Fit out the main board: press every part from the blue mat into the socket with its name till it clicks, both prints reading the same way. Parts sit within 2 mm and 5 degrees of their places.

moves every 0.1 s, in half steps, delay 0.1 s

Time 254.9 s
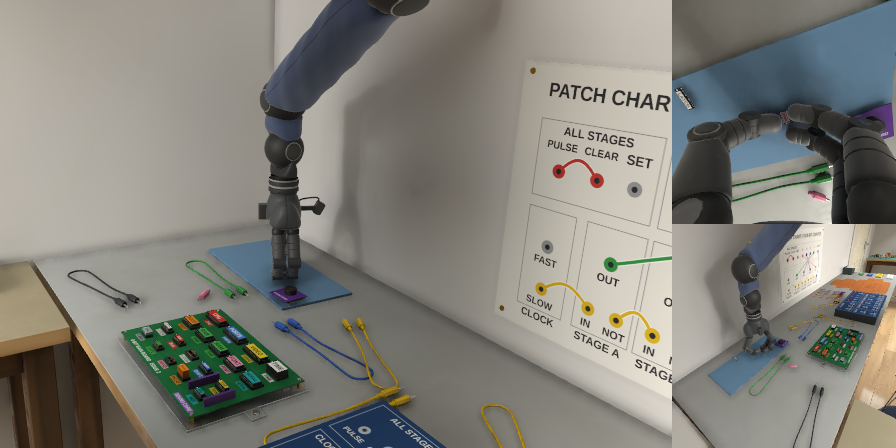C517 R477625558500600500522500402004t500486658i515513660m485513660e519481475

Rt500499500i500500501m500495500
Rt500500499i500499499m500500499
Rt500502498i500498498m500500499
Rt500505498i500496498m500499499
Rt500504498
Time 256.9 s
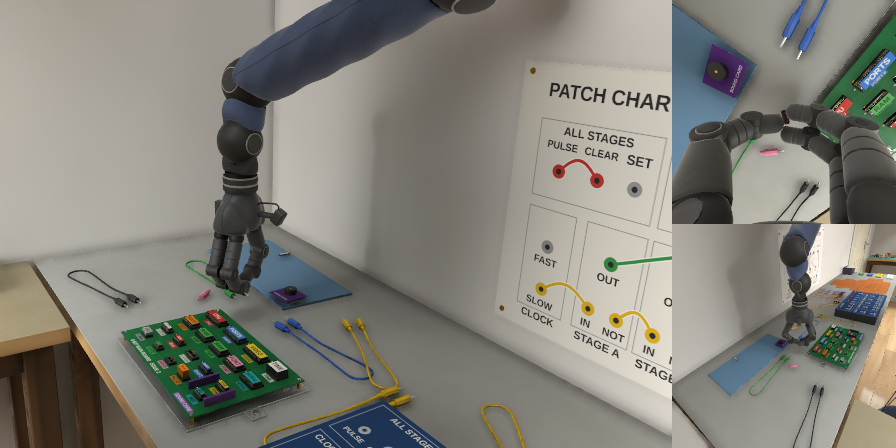C517 R461614513501600502454502411000t500488658i515512661m485507659e537480453

R456500382498550500500e519524467
R456504384498550500500e513522474
R456508384498550502500e509524476
R458512388498550502500
R462514395498546500500
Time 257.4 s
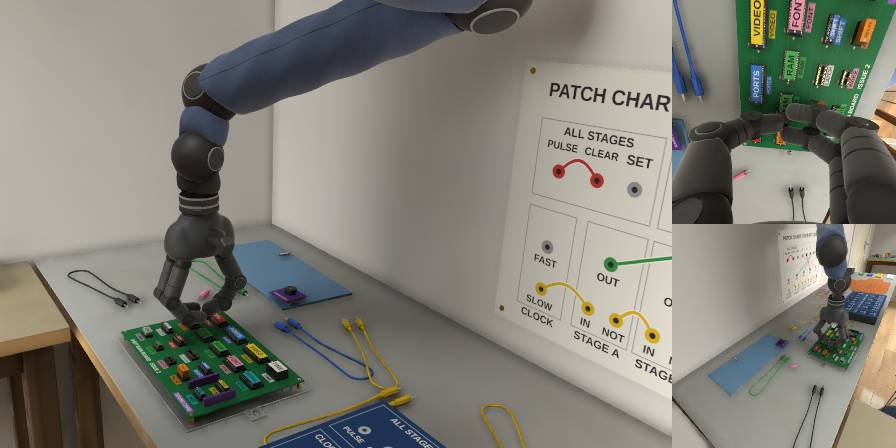C517 R450615482500600501419501442000t500488658i515512661m485507659e542486446

R469516419498536500500
R478516447498522500500
R489508476498510500500
hold
R498498498
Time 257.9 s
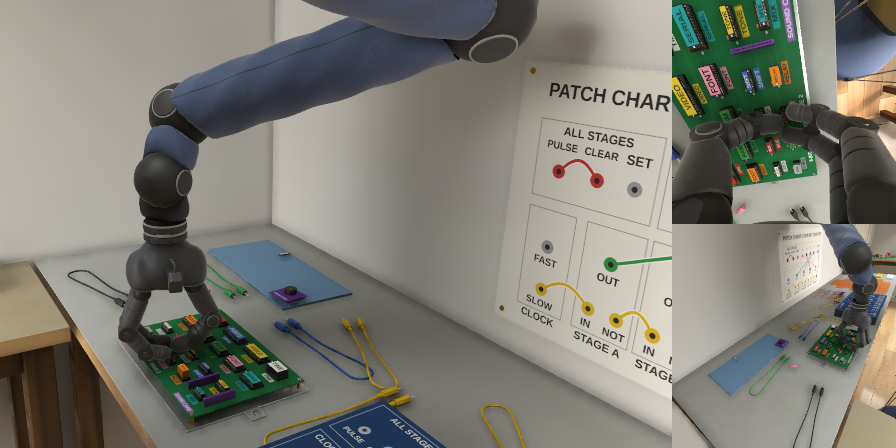C517 R443619463500600501406501466000t500488658i515512661m485507659e541494444

R498498498500500500500
hold
R498500500
R498504500
R498506500
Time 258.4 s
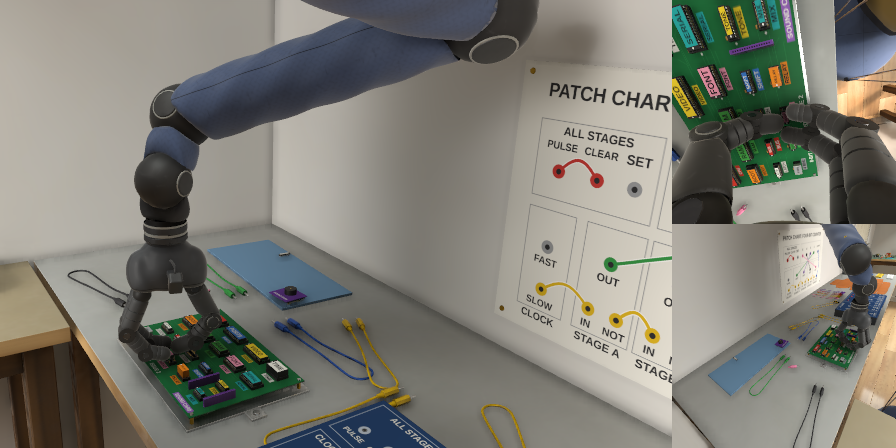C517 R443620463500600500406500466000t500488658i515512661m485507659e541494444

R498506500
R498504498
Rt500502499i500496498
Rt500501500i500499500
Rt500499500i500501500m500501500
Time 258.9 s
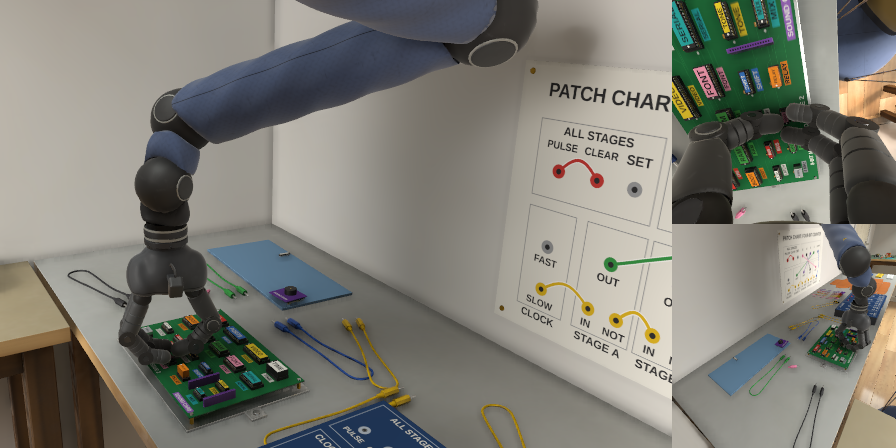C517 R443621464500600500406500466000t500488659i515511660m485507659e541495443

Rt500498500i500503500m500503500
Rt500496500i500504500m500504500
Rt500495500i500505500m500508500
Rm500507501
hold
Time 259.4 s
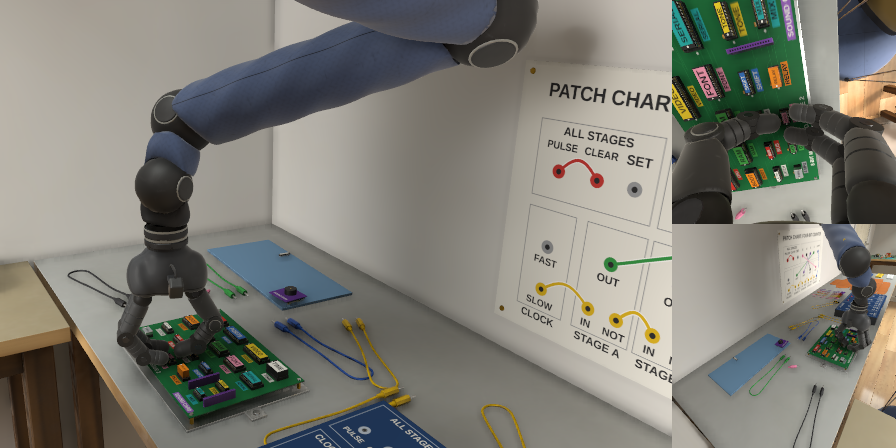C517 R443621463500600500406500466008t500483659i515516660m485512659e541495443

Rt500499500m500503501
hold
R498496500
R498488500e508488494
R498482498e506484496
R498486498
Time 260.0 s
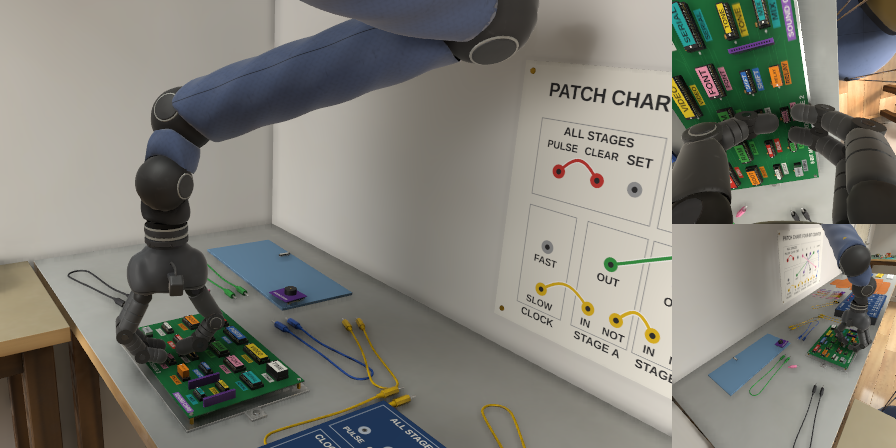C517 R443620464500600500406500466012t500482659i515517660m485516660e541494444

R496494498500500500500
hold
hold
R496496494t500505500i500495499m500496500
R496498490
R496498492t500505500i500495500m500496501
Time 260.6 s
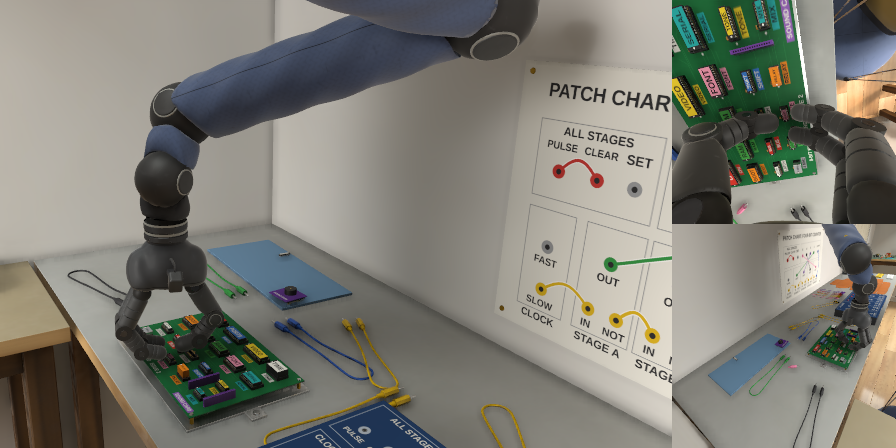C517 R443619463500600500406500466011t500483659i515516660m485516660e541493444

Rt500504500i500495500m500496500
R496502500t500503500i500495500m500495500
R498506500t500504500i500495500m500495500
R498510498t500500499i500499500m500499500
R498514498t500502498i500498499m500498499
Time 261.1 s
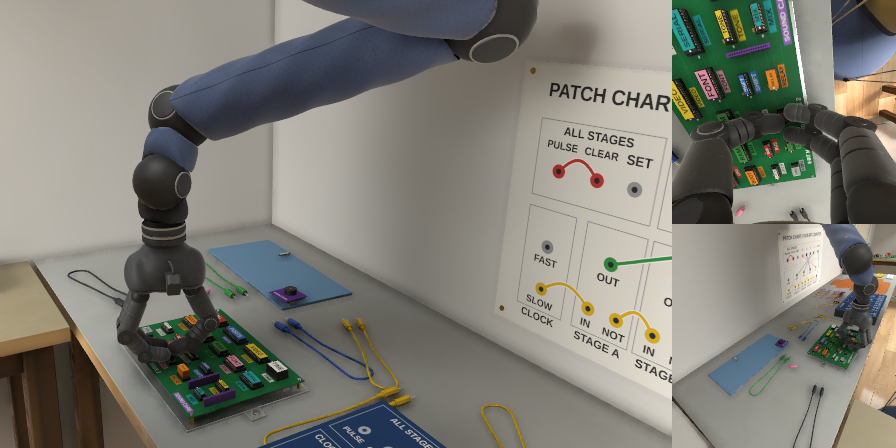C517 R443620462500600500406500466000t500490659i515508660m485509660e541494444

R498518498t500503499i500496498m500497498
R496522496t500504499i500495497m500496497
R496526496m500496498
R496530496t500504501
hold
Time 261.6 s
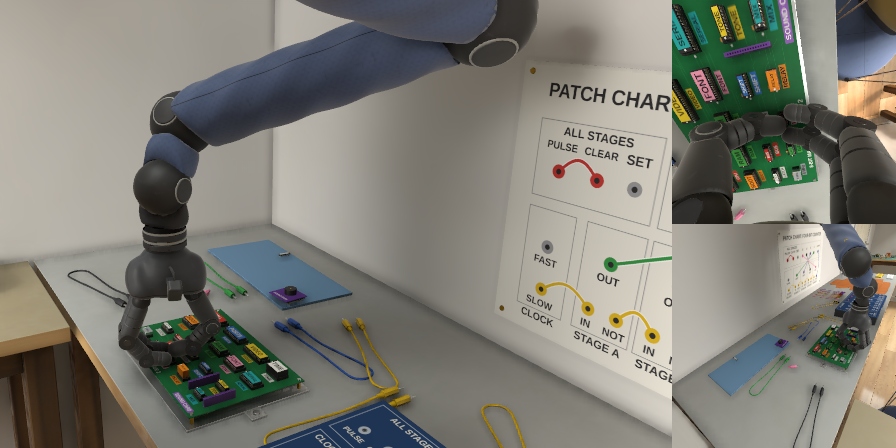C517 R443622463500600501406500466000t500491653i515509659m485507658e541495443

hold
R498516496
R496506496
R496496496
R496488496i500495498m500497499
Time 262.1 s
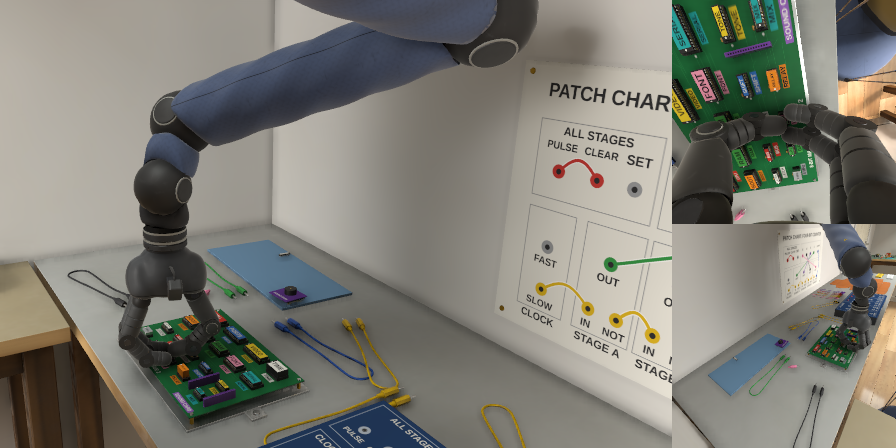C517 R443621463500600500406500466000t500492654i515509660m485507659e541495443

R496482496t500499502i500498498m500500499
R496480498t500492502i500504499m500506500
Rt500488503i500509501m500510501
Ri500509501
Ri500506501m500506501
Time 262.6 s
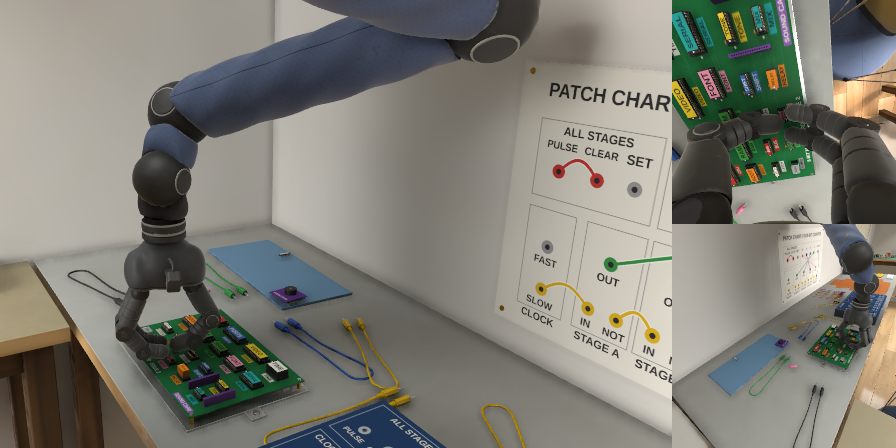C517 R443619462500600500406500466006t500485658i515513660m485513659e542494443

hold
R498496502
R503490516500506500500e504486496
R509484538500512500500e504478500
R516482571500522500500e502476504
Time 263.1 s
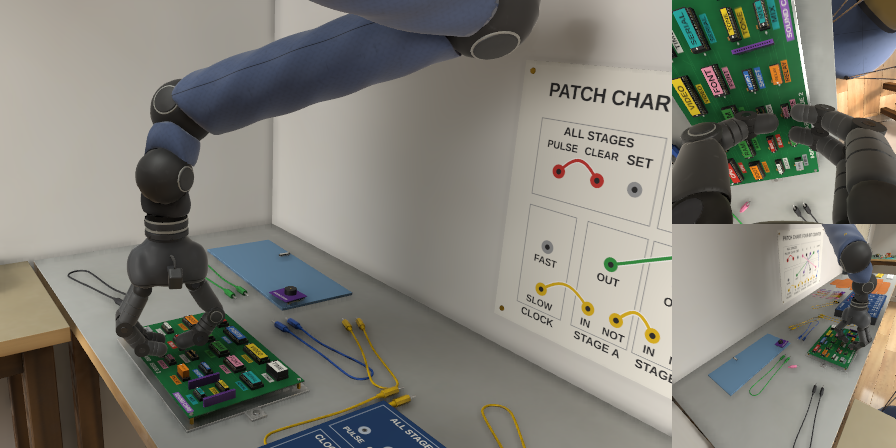C517 R444617465500600500405500469013t500482658i515517660m485517660e542492444

R523484597500530500500e500478508
R528486613500534500500m500499500e496478514
R530486619500534500500e491484518
R530488619500536500500e487488522
R530492619502536498500e483492527
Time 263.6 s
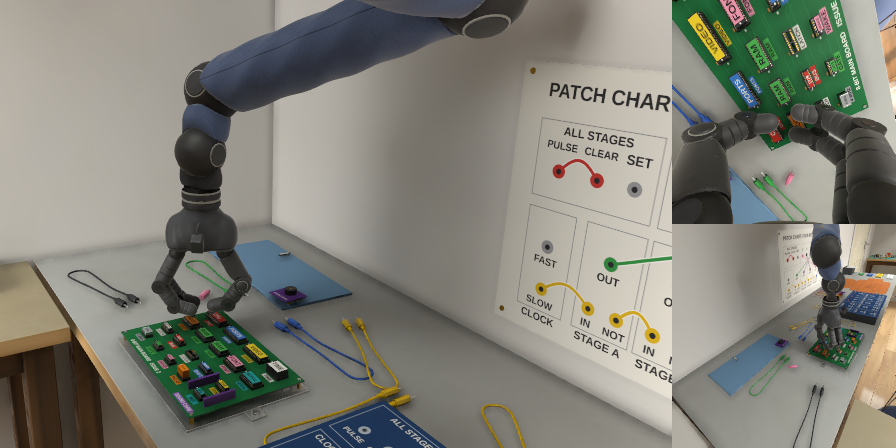C517 R451614493500600499400500498013t500482659i515517660m485517660e540487448

R530494619502536498500e479498531
R530496619502536500500e477498533
R530498617502536500500
R532500619502536498500
R530502619502536498500
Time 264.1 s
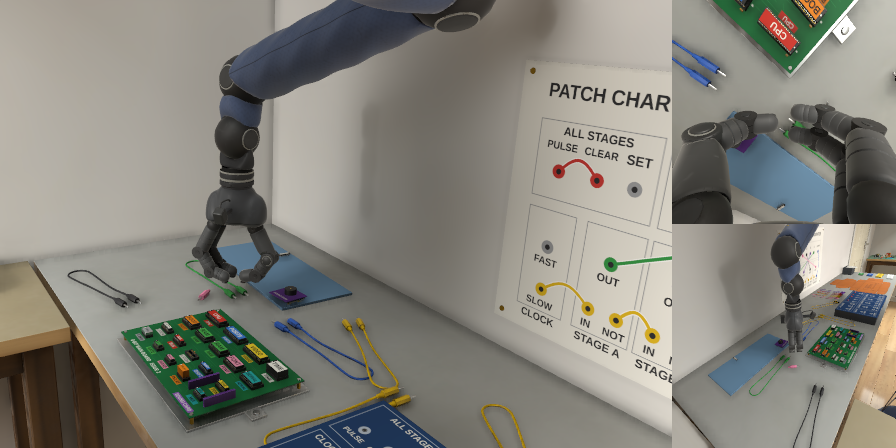C517 R459614526499600499405500532013t500482659i515517660m485516660e533485458

R530504617502536498500e458510547
R530506617502536498500e450508554
R530506619502534498500
R528510619502534498500
R530512617502536498500
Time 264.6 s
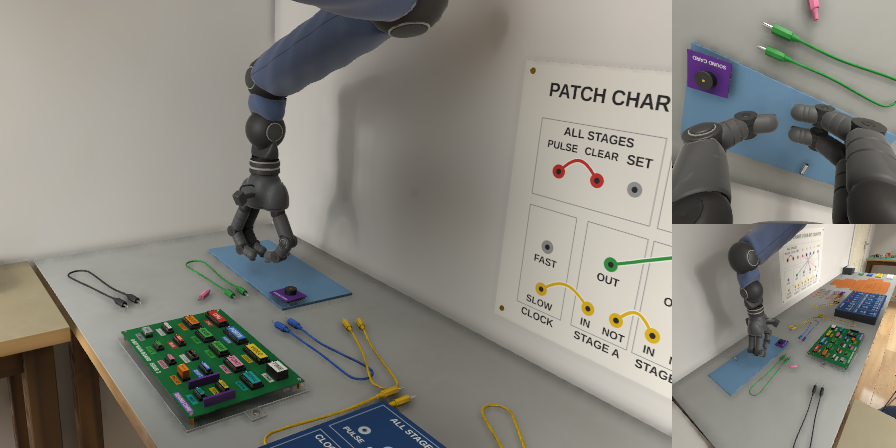C517 R468616559499600499421500561013t500482659i515517660m485516660e521487472

R528516613504534498500
R526516607504532498500e414524563
R519516579502524496500
R512514552502516496500
R505510522
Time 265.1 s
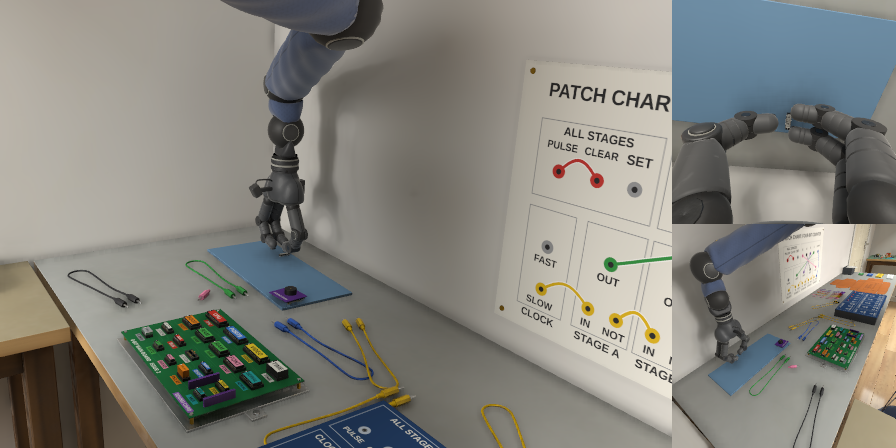C517 R475621586499600498441501581013t500482659i515517660m485516660e500493487

R500502504504502498500
hold
hold
R498500498
R498506498500498500500
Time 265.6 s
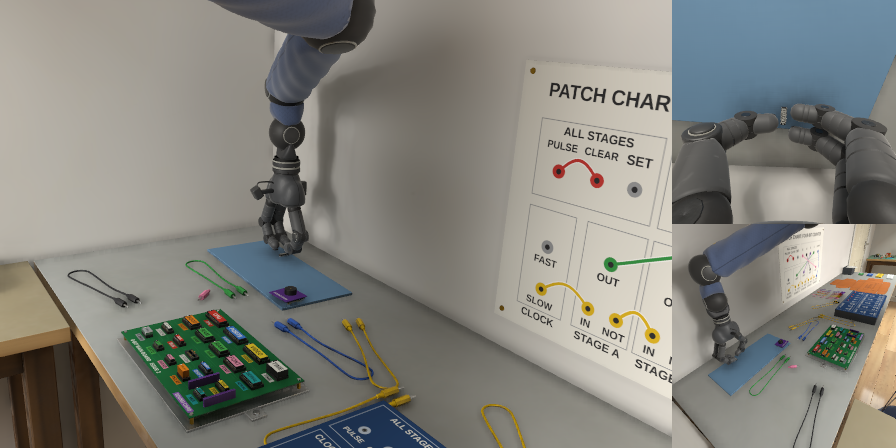C517 R476622588500600500443500582013t500482659i515517660m485516660e498495489

R496508498
R498508498
hold
R498500498
Rt500504500i500496500m500496500
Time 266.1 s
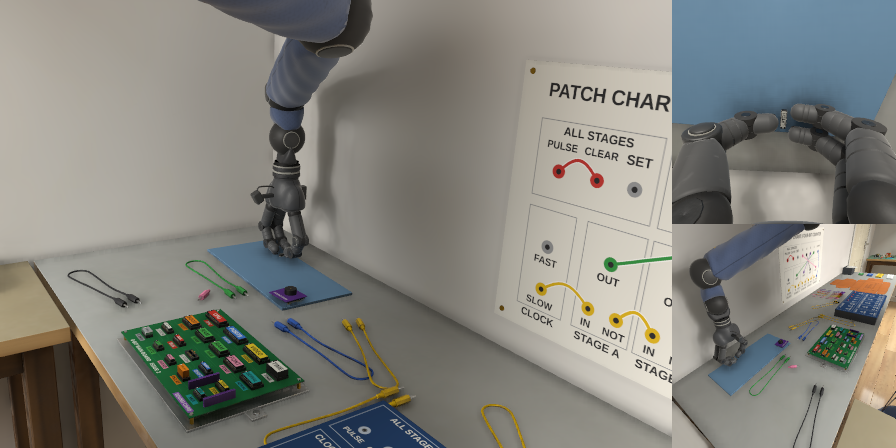C517 R476624588500600500442500581013t500482659i515517660m485516660e497496489

Rt500505500i500495500m500495500
R498496498i500495500m500495500
Rt500504500i500495500m500495500
Rt500504500i500495500m500495500
Ri500495500m500495500
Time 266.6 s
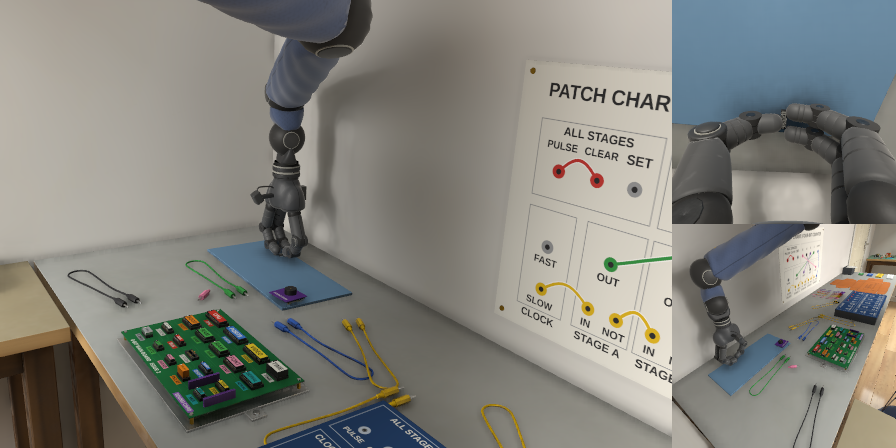C517 R475624588500600500442500581002t500487659i515511660m485511660e497496489

Rt500501499i500499499m500499499
Rt500503497i500498497m500497497
Rt500505495i500497496m500496496
Rt500505496i500496497
Ri500495498m500495498
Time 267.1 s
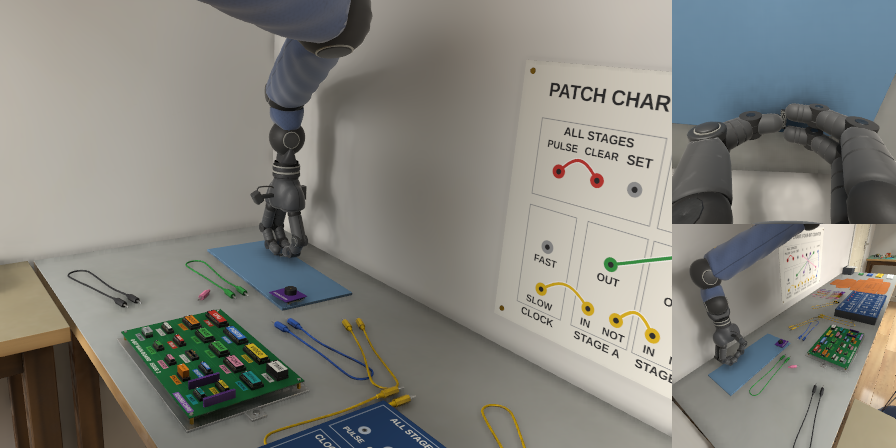C517 R476624588500600500442500581002t500487658i515511660m485511660e497496489

hold
hold
hold
hold
R498496496
hold
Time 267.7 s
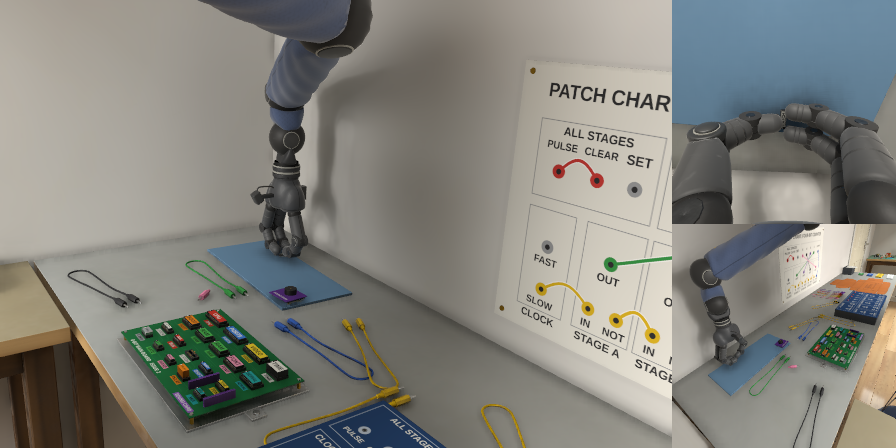C517 R475624588500600500442500581001t500487658i515510660m485510660e497496489

hold
hold
R498484498t500508496i500494497m500493496
R496474496t500510494i500493496m500492495
R495472480500494498500
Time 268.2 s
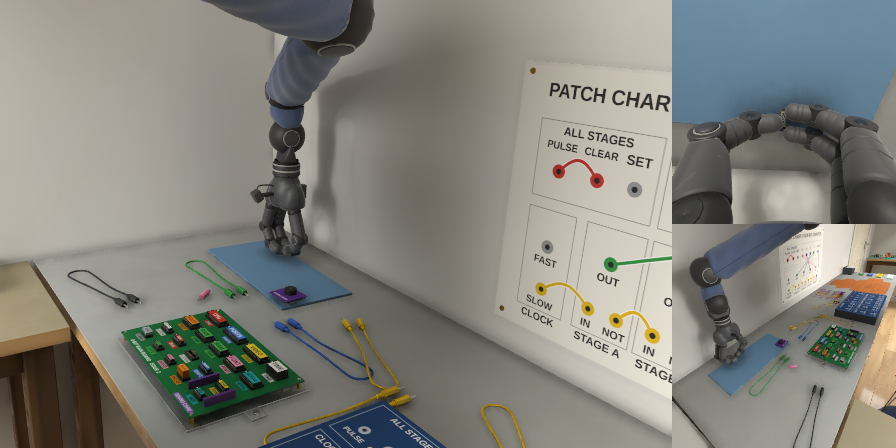C517 R476623588500600500442500581001t500487659i515510660m485510660e497496488

R489476460500486498500t500510494i500492496m500491495
R482478429500474500500
R477480403498464502500e566478454
R474480387498458500500e570474446
R472480383498456500500e566480444
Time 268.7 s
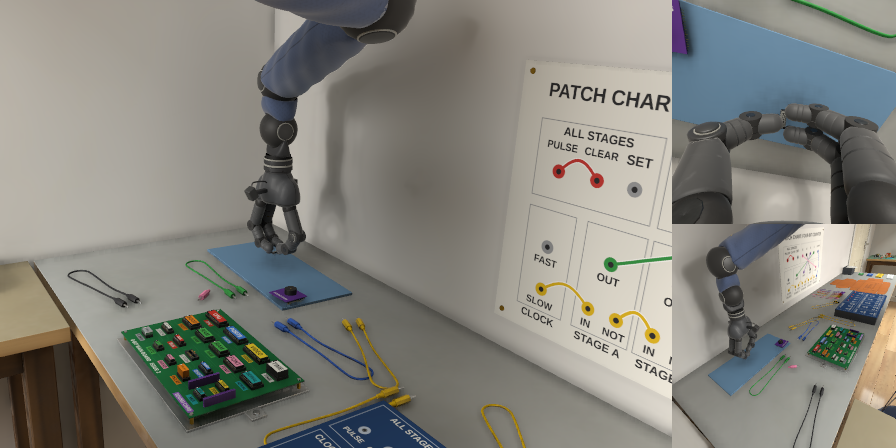C517 R472617571501600501425500567001t500487659i515510660m485510660e511490480

R472486383498456502500e560484446
R472488383498456502500
R470490383498456502500
R472490381498456500500
R472494381498456500500e540490453
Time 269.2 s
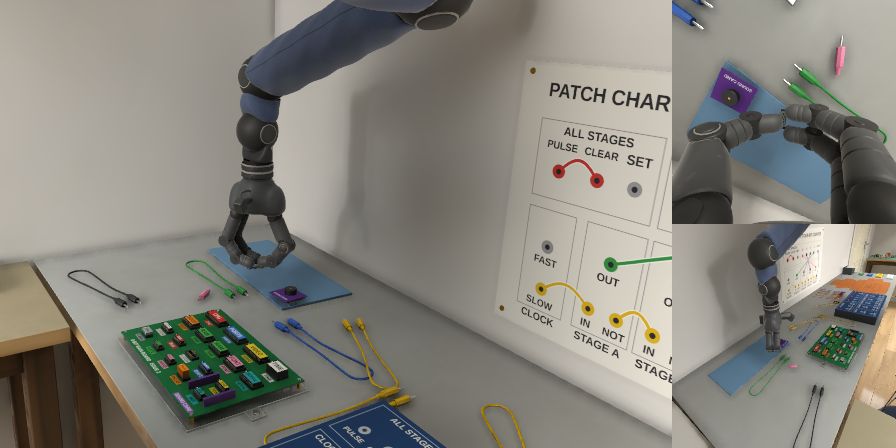C517 R465614539500600501405500531001t500487659i515510660m485510660e528485464

R472494383498456502500e536490455
R472496383498456502500e531494457
R472500383498456500500
R472502383498456500500
R472504383496456500500
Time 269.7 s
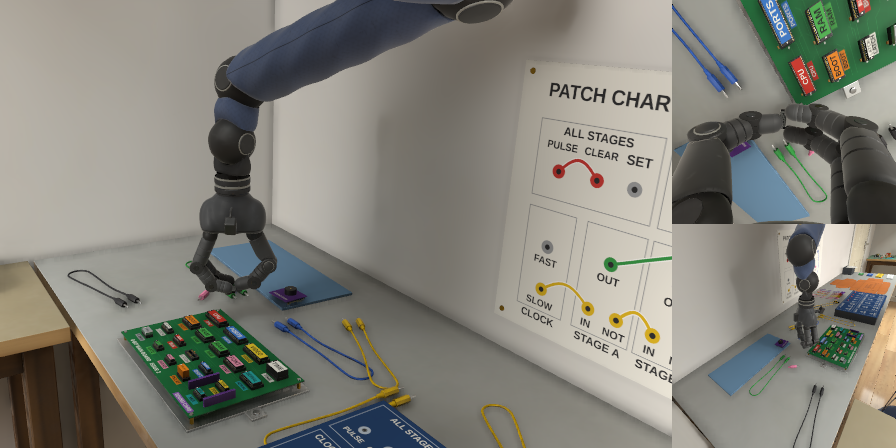C517 R459613508500600502400501490001t500487659i515510660m485510660e538482452

R472506381498456500500e521508463
R472508383498456500500e521508465
R474508387498458500500e517514467
R476510395498462500500e517516469
R481512421498472500500e511518476
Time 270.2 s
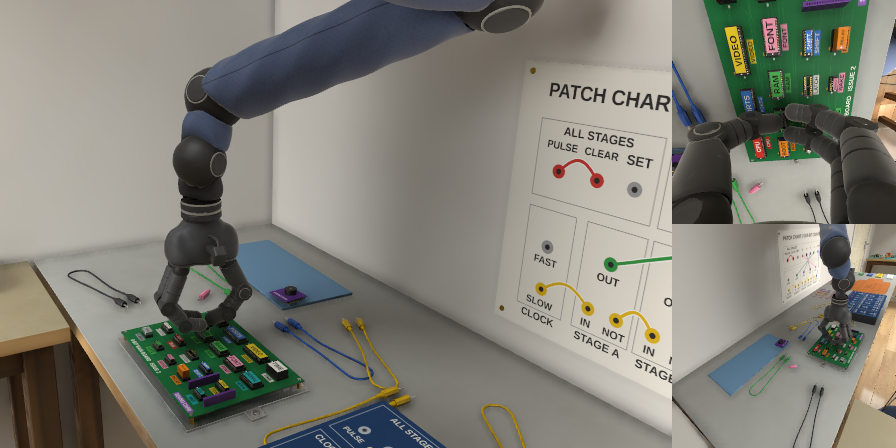C517 R452616477500600501412501452001t500487659i515510660m485510660e543485443

R486516447498480500500e509514484
R491510474
hold
hold
R498496500500500500500
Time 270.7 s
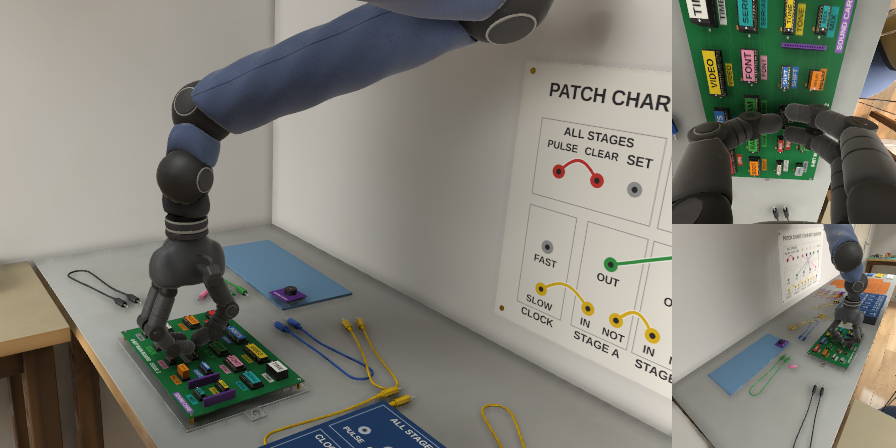C517 R450619467500600501419501441001t500487659i515510660m485510660e544488440

R498498498
R498500498
R498504498
R498506498
R498508498
R498510500
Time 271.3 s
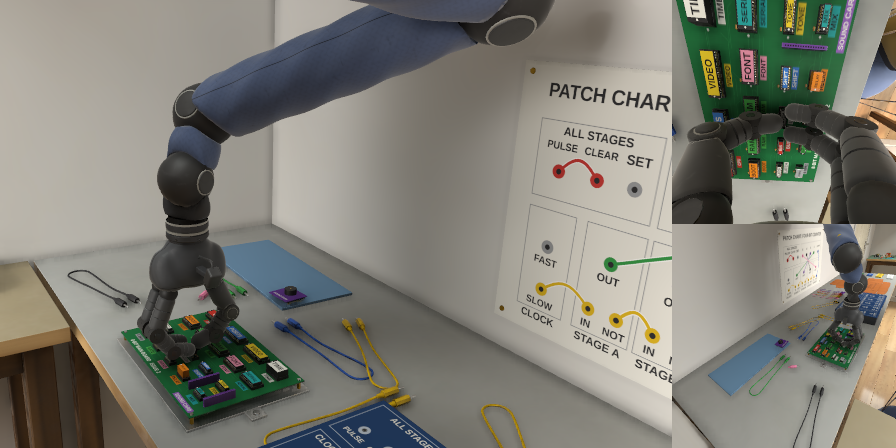C517 R450620467500600500419500441001t500487659i515510660m485510660e544489440

R498512498
R498516498
R498524498
R498528498
R500532498
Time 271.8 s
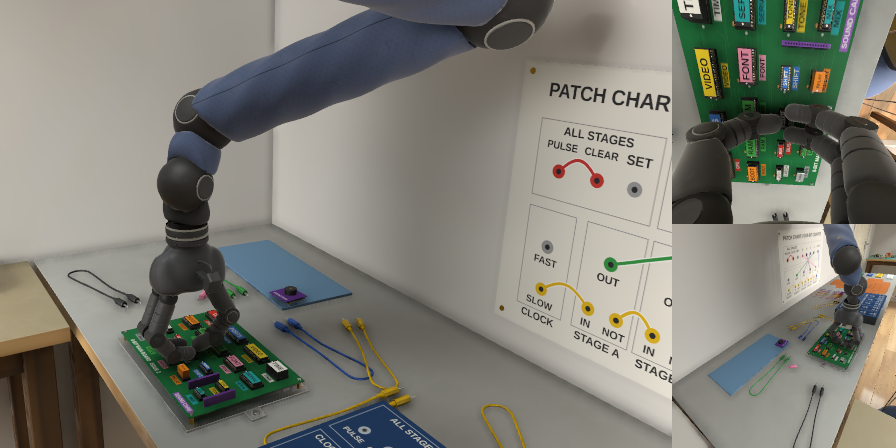C517 R450621467500600501419501441002t500486657i515510659m485510659e544490440

hold
hold
R498520498
R498508498t500508498i500494499m500493498
R498498498t500503499i500498499m500498499
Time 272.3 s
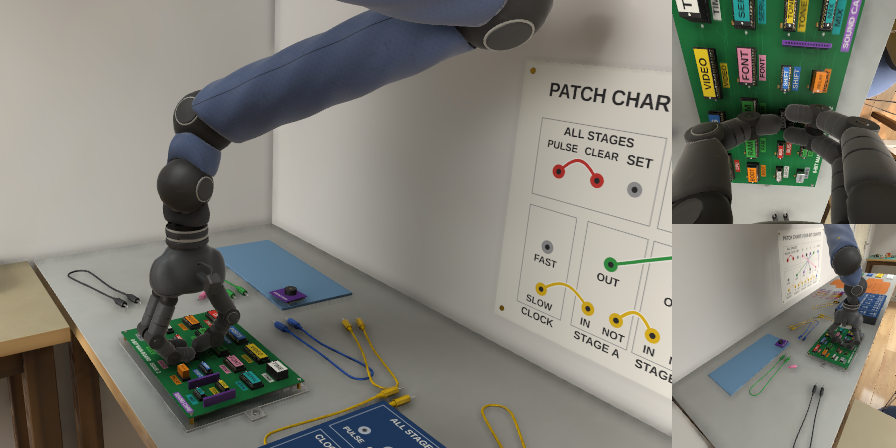C517 R450622467500600501419501441002t500486656i515511658m485511659e544490440

R498490498t500499499i500500499m500500499
R498490498t500497499i500502499m500502499
Rt500496499i500503499
Rt500498500i500503500m500503500
Rt500499501i500503501m500504501
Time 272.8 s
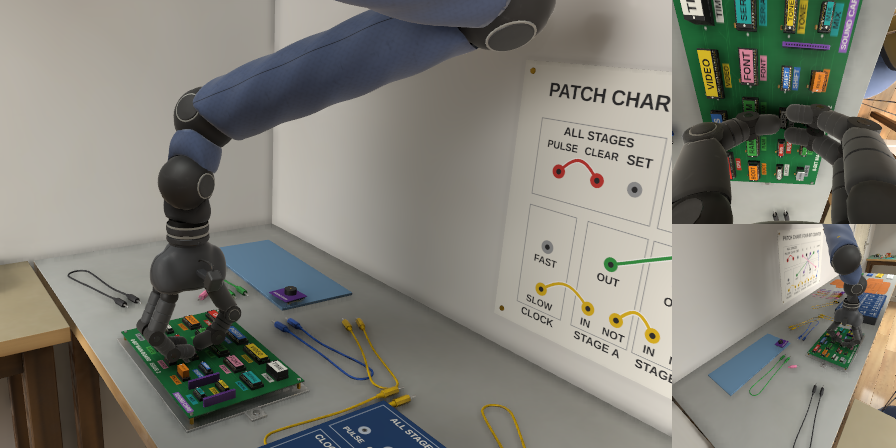C517 R450621467500600501419500441006t500484656i515512658m485512658e544490440

Rt500499502i500503502
Rm500503501
Ri500502501m500502501
hold
R496498500
hold
